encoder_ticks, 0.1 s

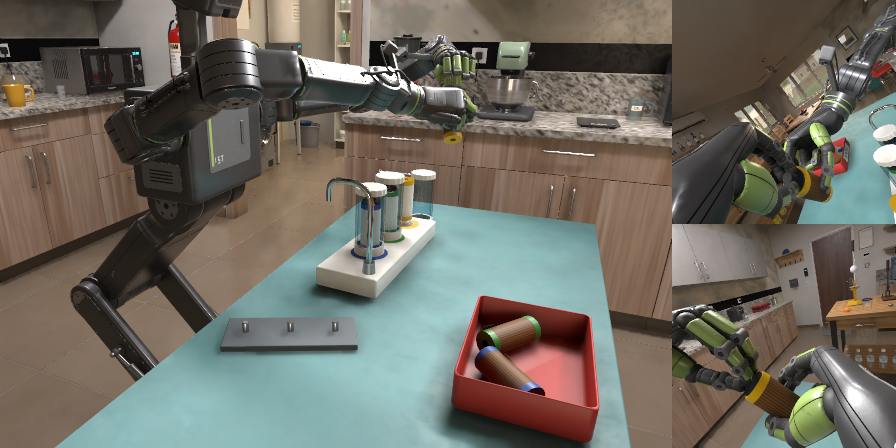R joints 116 18 -109 87 61 -16 113, 581 132 267, 6 83 -56, 96 10 24, 32, tips 16 22 124, 24 69 125, 7 68 125, -9 40 61, -21 40 55. L joints 93 52 -67 79 136 -54 -44, 567 168 313, 26 -59 -76, -32 69 -65, 6, tips 16 -33 124, 23 -54 125, 7 -54 125, -10 -43 56, -22 -42 51. Torso joints 341. Base. Camera 782 -960 432, -37 86 -35, 92 40 1
3364,2252,805,3033,2739,1866,3339,32,16,22,124,24,69,125,7,68,125,-9,40,61,-21,40,55,3111,2645,1290,2949,3597,1431,1548,6,16,-33,124,23,-54,125,7,-54,125,-10,-43,56,-22,-42,51,341,0,0,2048

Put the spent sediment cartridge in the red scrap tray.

3364,2253,804,3034,2739,1866,3338,17,16,38,121,23,60,123,6,61,123,-10,40,59,-21,39,54,3122,2648,1295,2941,3598,1415,1553,0,17,-49,119,22,-45,122,6,-49,122,-11,-42,56,-22,-42,51,341,0,0,2048
